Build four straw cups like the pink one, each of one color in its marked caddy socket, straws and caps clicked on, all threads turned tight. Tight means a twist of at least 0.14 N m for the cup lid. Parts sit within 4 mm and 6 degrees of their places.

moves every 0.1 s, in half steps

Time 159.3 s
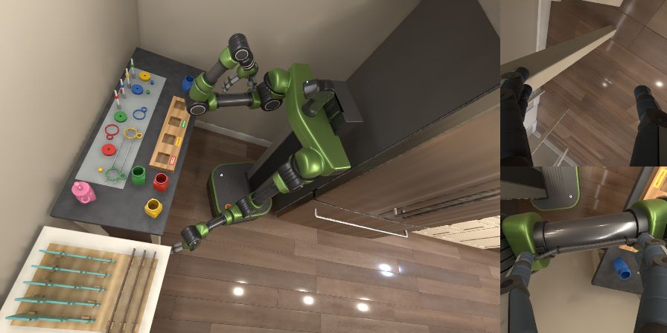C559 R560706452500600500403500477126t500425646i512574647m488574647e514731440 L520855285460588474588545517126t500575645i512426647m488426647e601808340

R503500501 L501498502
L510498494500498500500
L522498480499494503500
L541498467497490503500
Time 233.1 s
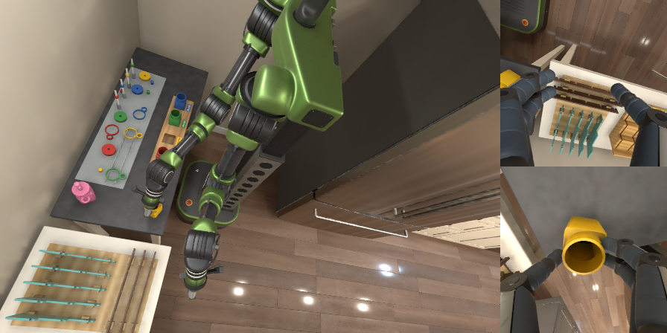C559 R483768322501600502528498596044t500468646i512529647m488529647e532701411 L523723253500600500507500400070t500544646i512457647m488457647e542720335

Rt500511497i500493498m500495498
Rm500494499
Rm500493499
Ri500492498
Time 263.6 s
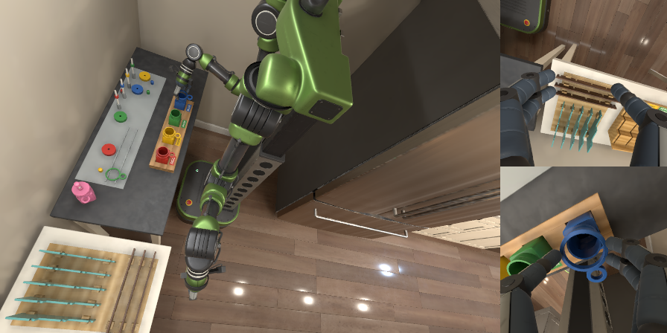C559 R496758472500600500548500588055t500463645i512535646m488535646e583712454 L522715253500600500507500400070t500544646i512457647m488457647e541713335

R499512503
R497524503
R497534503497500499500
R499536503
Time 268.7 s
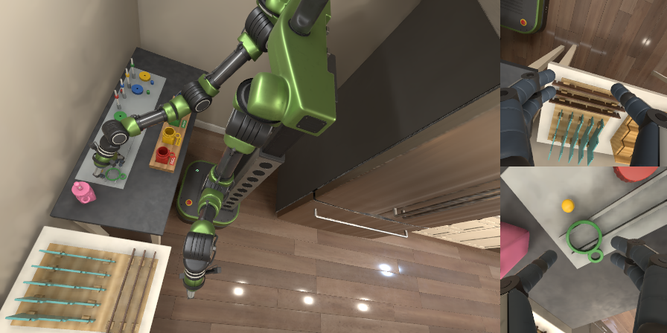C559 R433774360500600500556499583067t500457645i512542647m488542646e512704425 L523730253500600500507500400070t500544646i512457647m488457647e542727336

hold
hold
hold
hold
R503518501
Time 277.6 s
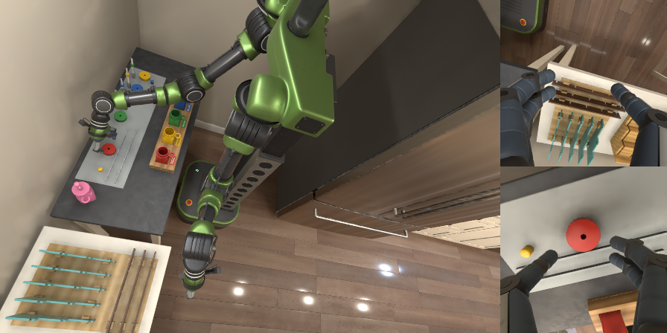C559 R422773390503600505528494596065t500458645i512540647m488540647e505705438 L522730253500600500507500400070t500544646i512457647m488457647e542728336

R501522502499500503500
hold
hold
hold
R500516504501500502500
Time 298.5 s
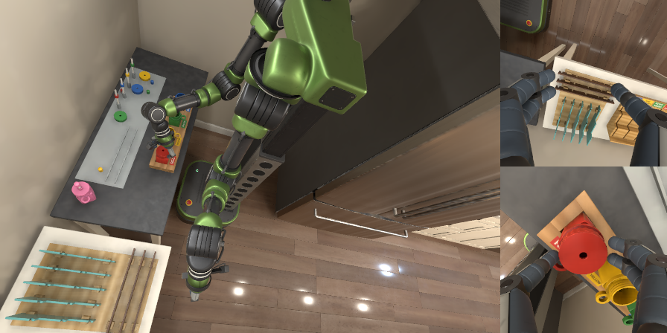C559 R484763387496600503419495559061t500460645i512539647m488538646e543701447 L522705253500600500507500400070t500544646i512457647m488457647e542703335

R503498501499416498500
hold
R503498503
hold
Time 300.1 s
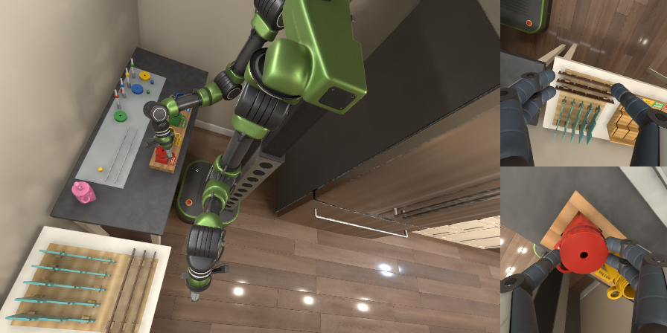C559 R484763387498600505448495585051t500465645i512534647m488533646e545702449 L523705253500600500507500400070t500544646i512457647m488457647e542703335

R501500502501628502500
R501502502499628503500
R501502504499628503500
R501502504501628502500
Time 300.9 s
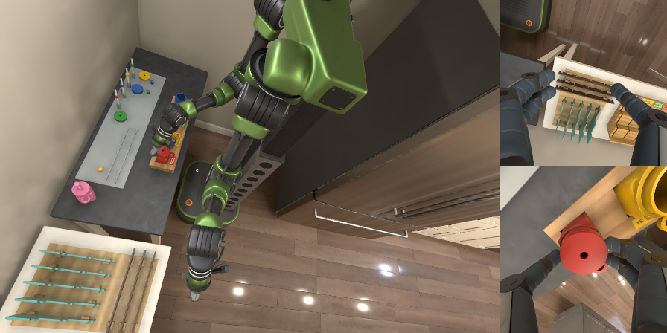C559 R483763387504600503564495577051t500465645i512534647m488533646e557704456 L523705253500600500507500400070t500544646i512457647m488457647e542703335

hold
hold
R503500503502498499500t500507499i500495499m500495499
Rt500502500i500498500m500498500
R503500503500496500500t500499500i500501500m500501500
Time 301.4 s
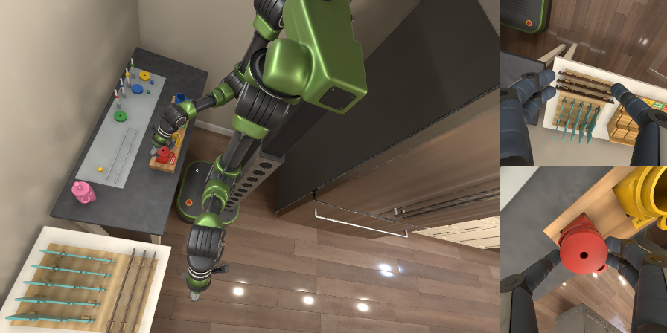C559 R483763387504600504564495576052t500464645i512534647m488533646e557704456 L522705253500600500507500400070t500544646i512457647m488457647e542703335

R503500501500492500500t500498500i500502500m500502500
R503500503500462500500t500497500i500504500m500504500
R503500501500428500500t500497500i500504500m500504500
R503500501500398500500
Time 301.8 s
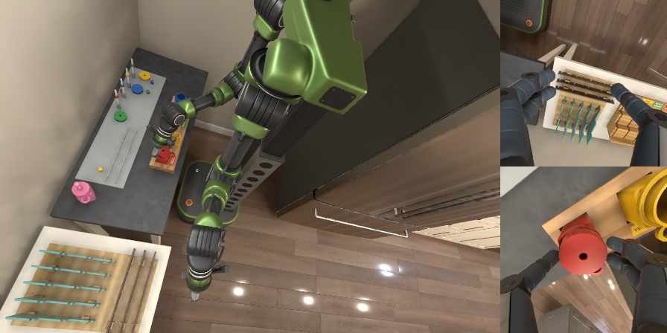C559 R484764387504600505554494584058t500462646i512536647m488536647e556704456 L523705253500600500507500400070t500544646i512457647m488457647e542703335

R500498500498384501500t500498500
R500496500498376501500t500499500
R503496501498374501500
R503496501498374501500t500501500
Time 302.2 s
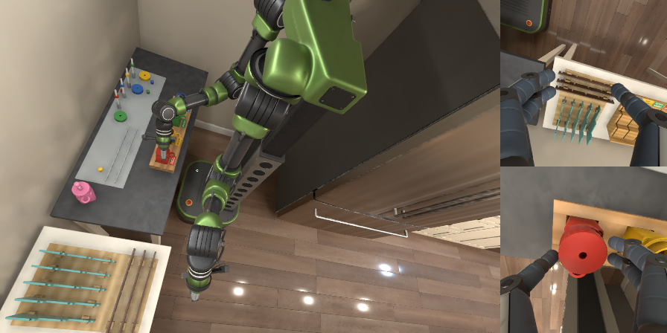C559 R484764387500600506486494599062t500460646i512538647m488538647e550703452 L522705253500600500507500400070t500544646i512457647m488457647e542703335

R503498501497374499500
R503498501499376498500
R503498501499382498500
R503498501499418498500
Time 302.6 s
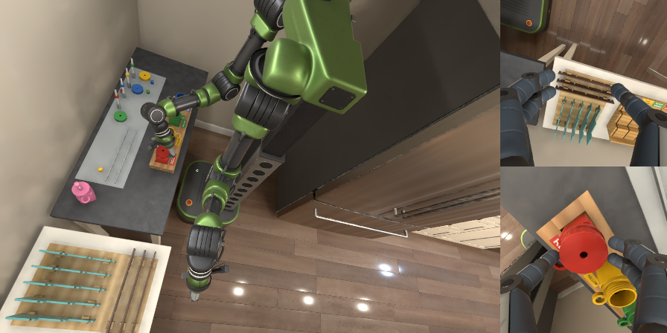C559 R484764387496600503416495554061t500460646i512538647m488538647e541700446 L522705253500600500507500400070t500544646i512457647m488457647e542703335

hold
R503498501500488500500
hold
hold
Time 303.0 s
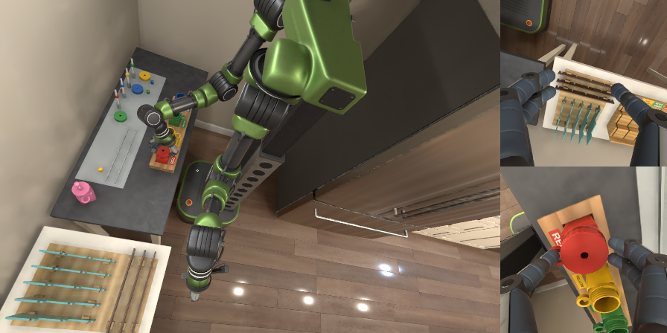C559 R484763387496600502408495538061t500460646i512538647m488538647e539700444 L522705253500600500507500400070t500544646i512457647m488457647e542703336

Rt500504500i500496500m500496500
R501500502500502500500t500505500i500495500m500495500
Rt500505500i500495500m500495500
R501498502500504500500t500505500i500494500m500495500
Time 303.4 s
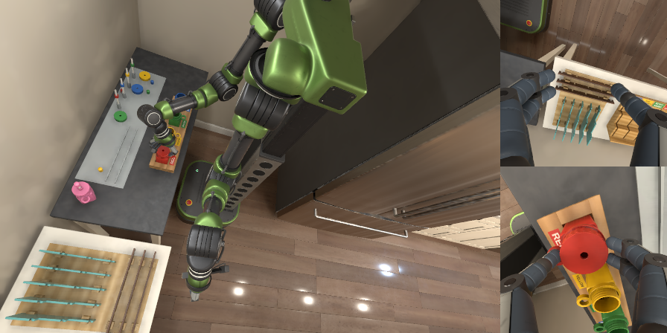C559 R484763387496600502408495538055t500464646i512536647m488535647e539699444 L522705253500600500507500400070t500544646i512457647m488457647e542703335

R503498503t500503500i500498500m500498500
R503498503500508500500t500507498i500495498m500495499
R503500501500530500500t500512497i500491498m500492498
R503500501500558500500t500513497m500491498
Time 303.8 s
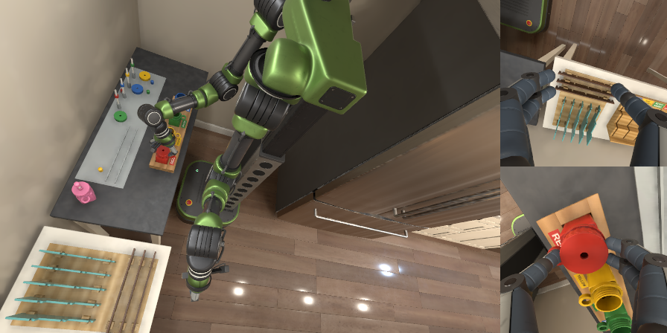C559 R484763387496600502411495545052t500465645i512534647m488534646e540700445 L522705253500600500507500400070t500544646i512457647m488457647e542703335

R503500501501582502500i500490498m500490498
R503498501501594502500
R503498501500600500500
R501500502500602500500
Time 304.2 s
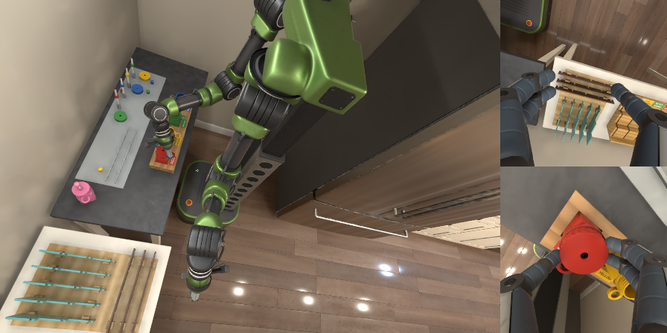C559 R484764387498600505446495584051t500465645i512534646m488534646e546702449 L523705253500600500507500400070t500544646i512457647m488457647e542703335

R501500502500602500500
R501500502501602502500
R501500502501602502500
R501500502501602502500
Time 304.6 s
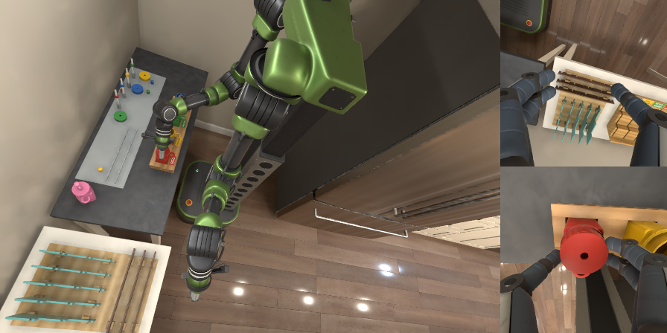C559 R484764387502600506507494600051t500465645i512534646m488534646e552703454 L522705253500600500507500400070t500544646i512457647m488457647e542703335

R501500504501602502500
R503500503501596502500
R503498503501566502500
R503498501501534502500
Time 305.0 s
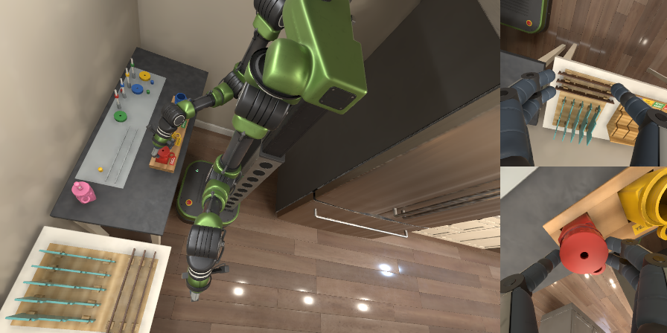C559 R483764386504600504555494583052t500465645i512534646m488534646e556704456 L522705253500600500507500400070t500544646i512457647m488457647e542703335

hold
R500500504
hold
Rt500509499i500492499m500494499
R500498504t500503500i500497500m500498500
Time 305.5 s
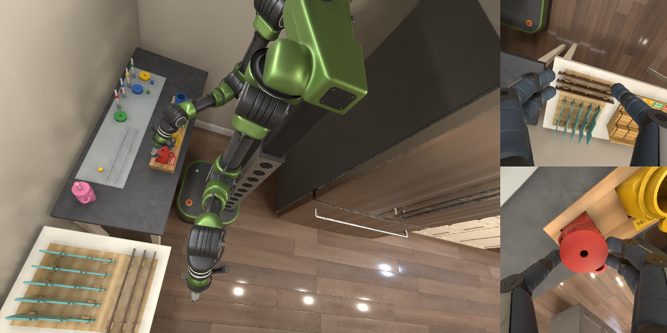C559 R484764386504600504562495578051t500465645i512535646m488533646e557704456 L523705253500600500507500400070t500544646i512457647m488457647e542703335

Rt500499500i500501500m500501500
R502496506t500498500i500502500m500502500
R502494506t500497500i500503500m500504500
R502476506t500496500i500504500m500505500
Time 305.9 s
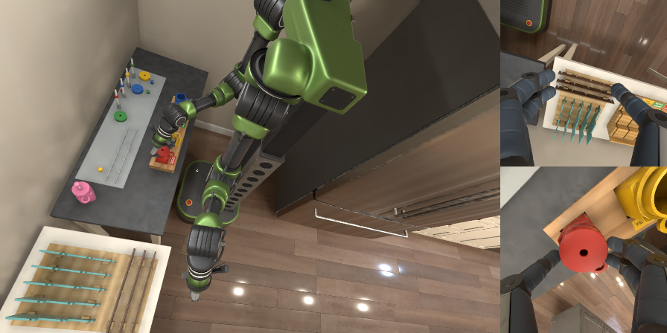C559 R484763387504600504562495578056t500462645i512537647m488535646e557704456 L522705253500600500507500400070t500544646i512457647m488457647e542703335

R493458509t500496500i500504500m500505500
R468454532500496500500m500504500
R436464560500490500500
R409480586500486500500
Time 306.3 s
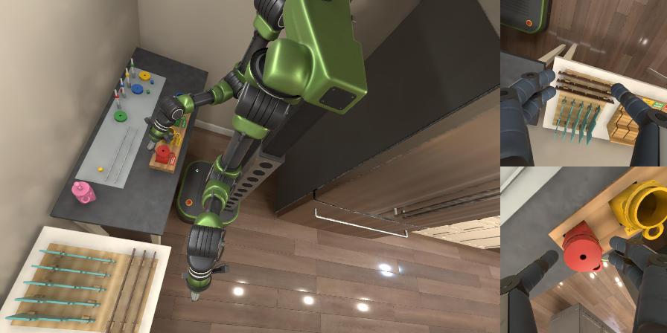C559 R480757390504600504561495579063t500459645i512540647m488539646e555704456 L523705253500600500507500400070t500544646i512457647m488457647e541703335

R395490598500484500500
R389498604500484500500
R387498605500484500500
R389500604501484502500
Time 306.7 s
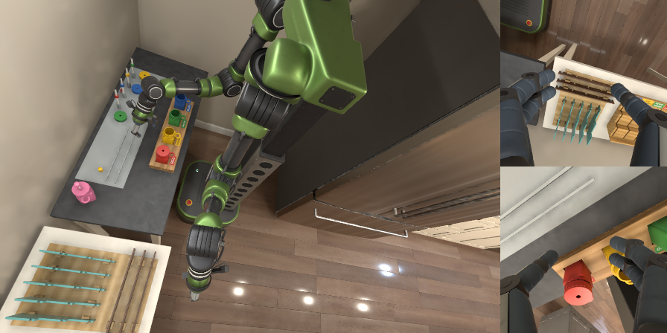C559 R461756407504600504554495584064t500459645i512540647m488540646e546703455 L522705253500600500507500400070t500544646i512457647m488457647e542703335

R389498604501484502500
R391500604501484502500
R391502604501486502500
R398516596501486502500
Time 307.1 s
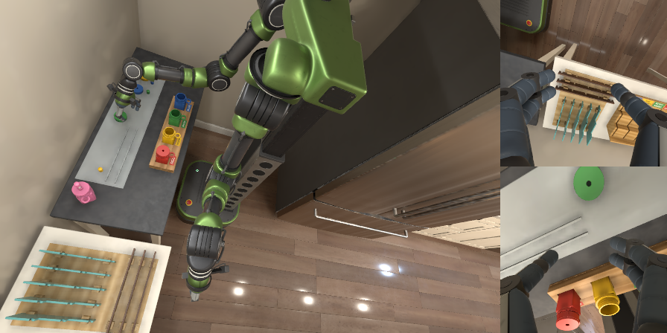C559 R439756427503600504544495590064t500459645i512540647m488540646e530698456 L522705253500600500507500400070t500544646i512457647m488457647e542703335

R413534584500488500500
R439548559500492500500
R466550535501496502500
R489536515501498502500
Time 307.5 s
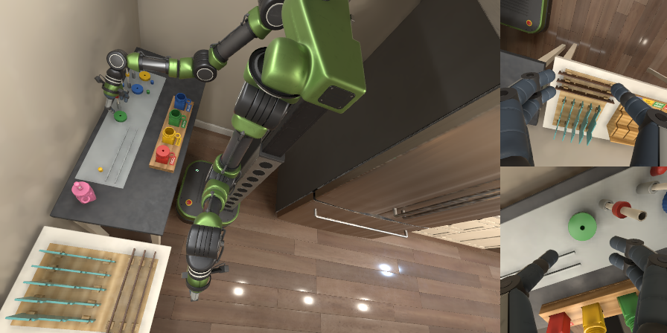C559 R426764439503600504539495592064t500459645i512540647m488540646e516692459 L522705253500600500507500400070t500544646i512457647m488457647e542703335

hold
hold
hold
hold
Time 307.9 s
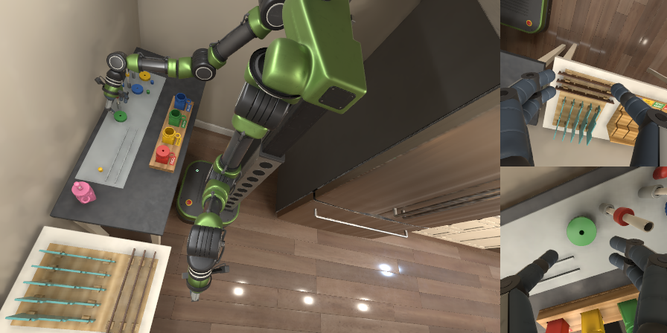C559 R425766440502600505538495592064t500459645i512540647m488540646e515691459 L523705253500600500507500400070t500544646i512457647m488457647e542703335

R503500501 L501500504
R503510501e500510500 L501510504e499510498
R503526501e500528500 L503526501e499528496
R503542501e498544501 L503542501e499544496
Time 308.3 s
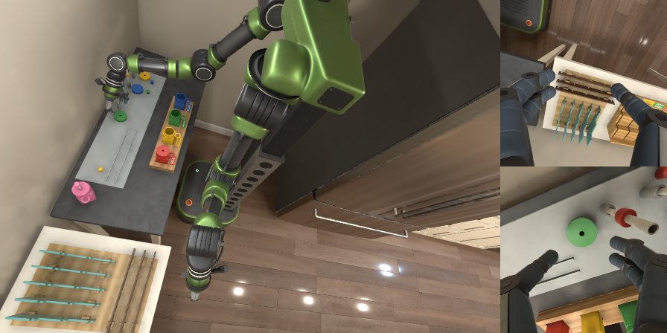C559 R425768440502600505538495592064t500459645i512540647m488540646e515693459 L522707253500600500507500400070t500544646i512457647m488457647e542704336

R503548501e498550501 L503546501e499550496
R503542501e498544501 L503542501e499544496
R503526501e500528500 L503526501e499528498
L503510503
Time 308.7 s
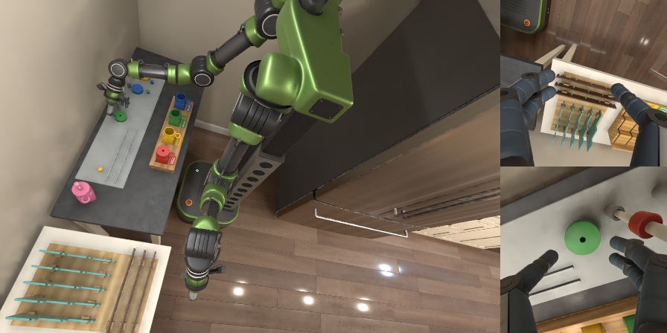C559 R425775439503600505538495592064t500459645i512540647m488540646e515701459 L522715253500600500507500400070t500544646i512457647m488457647e542712335

hold
hold
hold
hold
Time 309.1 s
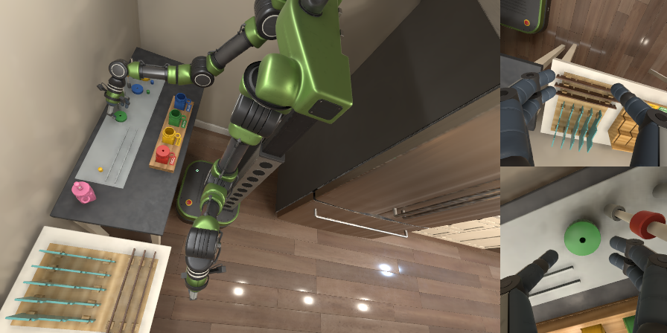C559 R425776439502600505538495592064t500459645i512540647m488540646e515701459 L523715253500600500507500400070t500544646i512457647m488457647e542713335

R499516503
R499534503
R500546504
R501548504
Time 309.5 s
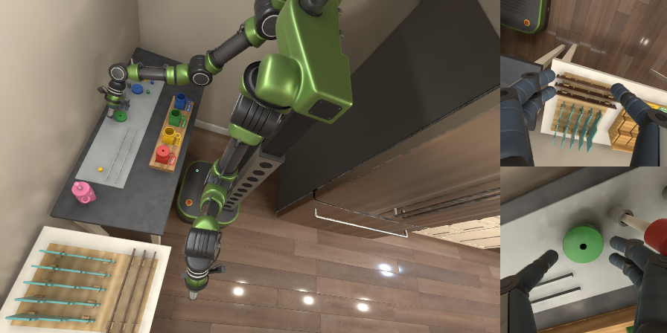C559 R425781440503600505538494592064t500459645i512540647m488540646e513700459 L522715253500600500507500400070t500544646i512457647m488457647e542713335

R501538502
R503530501
hold
hold
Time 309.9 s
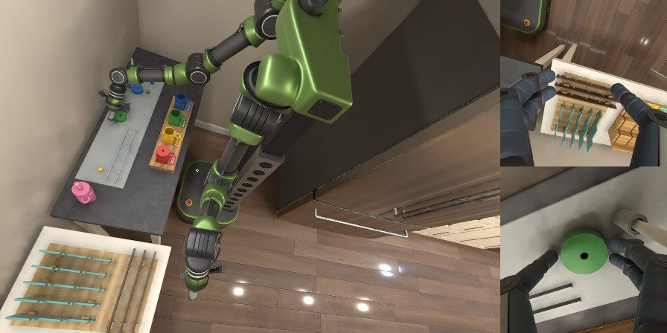C559 R425787440502600505538495592064t500459645i512540647m488540646e511698459 L522715253500600500507500400070t500544646i512457647m488457647e542713335

R503500501
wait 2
Rt500504500i500496500m500496500
Rt500505500i500495500m500495500
Rt500505500i500495500
Rt500505500i500495500m500495500
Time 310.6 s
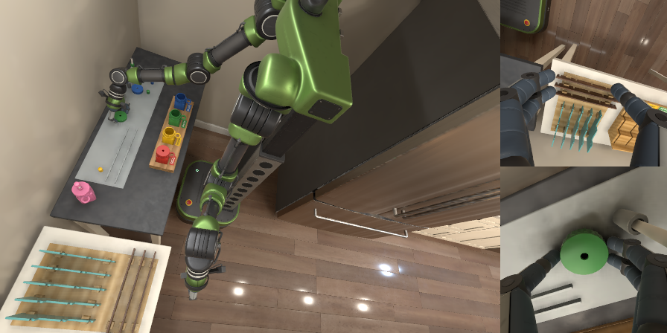C559 R425787440502600505538495592056t500463645i512536647m488536646e511698459 L522715253500600500507500400070t500544646i512457647m488457647e542713335

Rt500505500i500495500m500495500
Rt500501500i500499500m500500501
Rt500504500i500498500m500498500
Rt500507499i500495499m500495499
Rt500509499i500493499m500493499
hold
Rt500509498i500492499m500492499
hold
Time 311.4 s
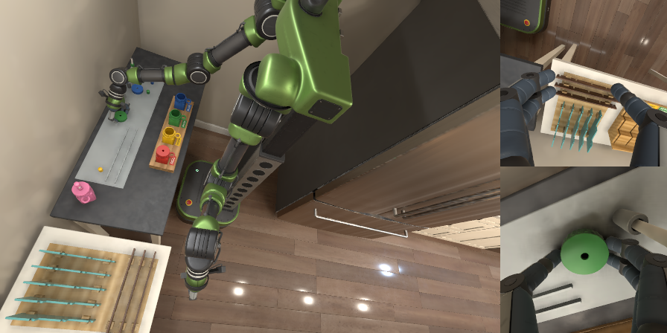C559 R425787440502600505538495592052t500465645i512535647m488535646e511698459 L522715253500600500507500400070t500544646i512457647m488457647e542713335

hold
R503472501
R505444502501498502500
R519410503501496502500
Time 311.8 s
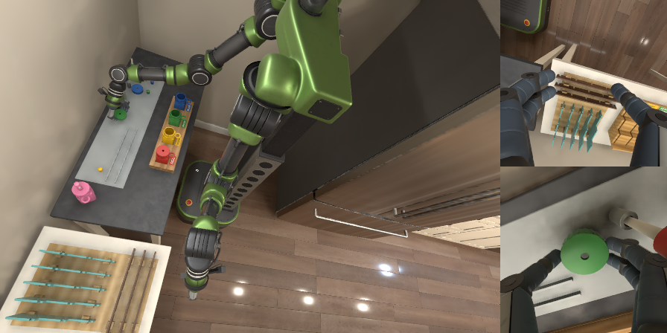C559 R425781440502600505538495592052t500465645i512535647m488535646e513700459 L522715253500600500507500400070t500544646i512457647m488457647e542713335

R538390504500492500500
R569384505500484500500
R598394508500478500500
R625416511500472500500
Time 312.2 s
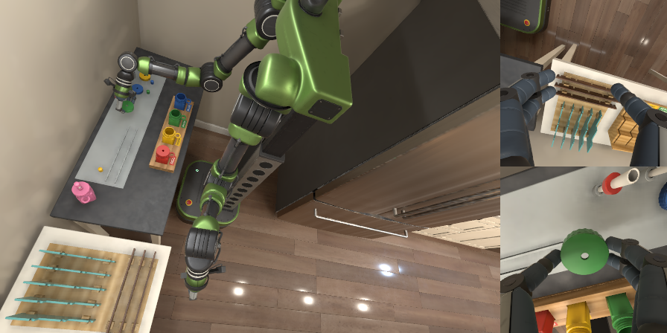C559 R435764440501600505531495595052t500465645i512535647m488535646e526707460 L522715253500600500507500400070t500544646i512457647m488457647e542713335

R638438512499468498500
R647458513499466498500
R651474511499466498500
R653486512499464498500
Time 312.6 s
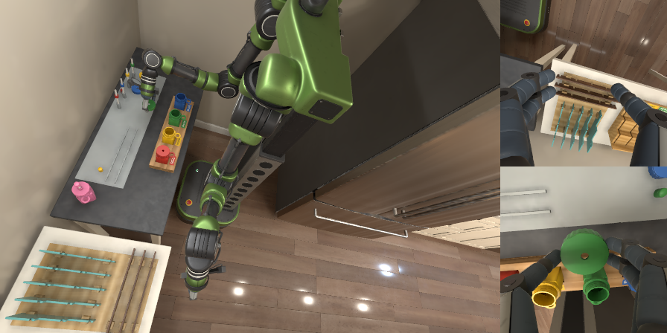C559 R463754442499600505509495600052t500465645i512535647m488535646e547713461 L523715253500600500507500400070t500544646i512457647m488457647e542713335

R653494512501464497500
R647500513499466498500
R636502511499468498500
R611502510499474498500
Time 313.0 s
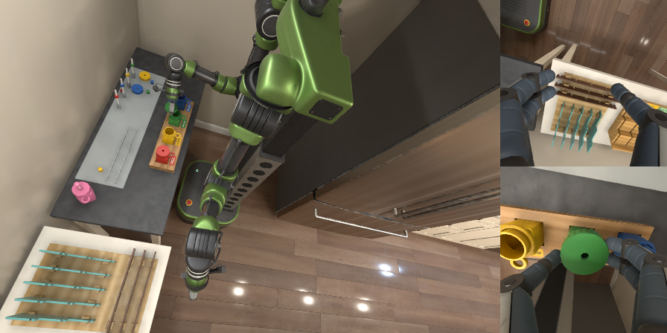C559 R488754444498600505488495599052t500465645i512535647m488535646e569714462 L523715253500600500507500400070t500544646i512457647m488457647e542713335

R582500506499480498500
R549500504
hold
hold
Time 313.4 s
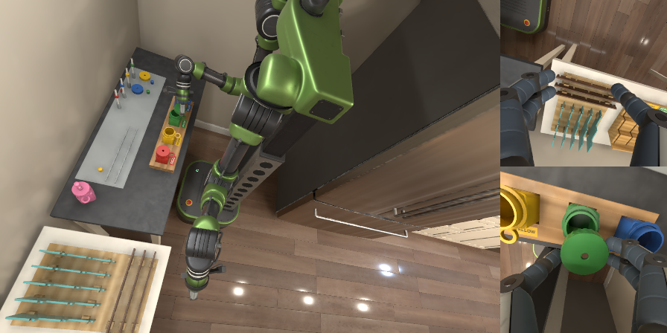C559 R496754445498600504482496598052t500465645i512535647m488535646e579713463 L523715253500600500507500400070t500544646i512457647m488457647e542713335

hold
hold
hold
hold
R491502499501482502500
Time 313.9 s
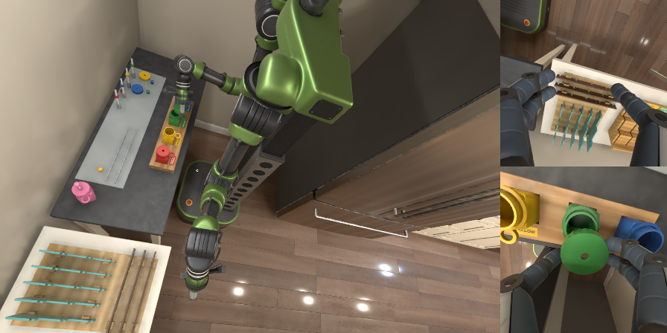C559 R496754444499600504482496598052t500465645i512535647m488535646e579713463 L523715253500600500507500400070t500544646i512457647m488457647e541713335

R481506497501466502500
R476512494501458502500
R476520494501462502500
R486530497501474502500
